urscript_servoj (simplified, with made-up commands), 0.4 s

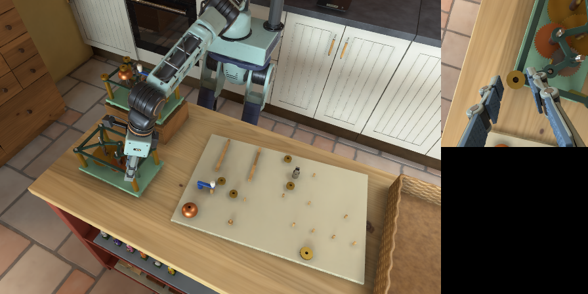R joints -18 70 -38 41 19 66 58, 764 -10 965, 18 -29 -94, -86 -52 0, 38. Torso joints 402. Base. Camera 1120 446 1703, -58 -26 -77, -43 90 1
servoj([-0.3197, 1.2142, -0.6671, 0.7140, 0.3375, 1.1490, 1.0142])
rq_move(184)
set_torso([0.402])
set_base([0.000, 0.000, 0.0000])

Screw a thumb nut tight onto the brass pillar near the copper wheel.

servoj([-0.2209, 0.9894, -0.3972, 1.0899, 0.3064, 0.7825, 0.1754])
rq_move(185)
set_base([0.000, 0.000, -0.0001])
